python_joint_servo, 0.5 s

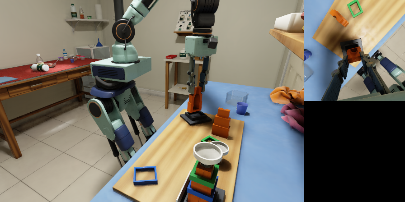R joints -34 39 -66 117 45 55 -16, 429 -130 154, -1 0 -100, -65 -76 1, 35. Torso joints 375. Camera 547 -771 369, -40 83 -39, 90 43 -2
arm.servo_j([-0.586, 0.689, -1.145, 2.039, 0.782, 0.952, -0.280])
arm.gripper.move(0.035)
torso.move(0.375)

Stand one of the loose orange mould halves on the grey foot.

arm.servo_j([-0.624, 0.708, -1.140, 2.050, 0.807, 0.946, -0.187])
arm.gripper.move(0.000)
